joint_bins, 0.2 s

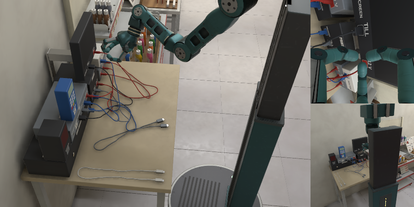R joints 26 27 85 40 -111 -3, 615 -87 265, 79 31 -53, 61 -50 61, 17, tips 0 -17 137, 14 8 136, -14 8 136. Torso joints 839. Base. Camera 69 1140 1220, 18 -70 -69, -97 -26 1

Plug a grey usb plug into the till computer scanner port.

117 120 139 110 127 82 30 128 128 128 128 128 128 128 128 128 128 128 128 128
